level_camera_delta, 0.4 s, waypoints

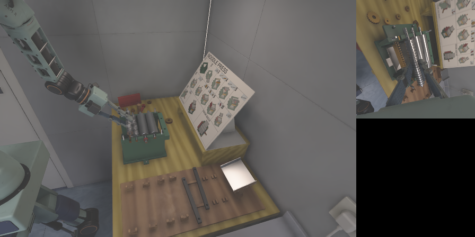R -206 521 639, 67 72 18, 69 -70 19, 24. Base. Camera 700, 3 62 79, 100 -4 0

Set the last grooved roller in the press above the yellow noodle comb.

R494514507501499498488 B500500500
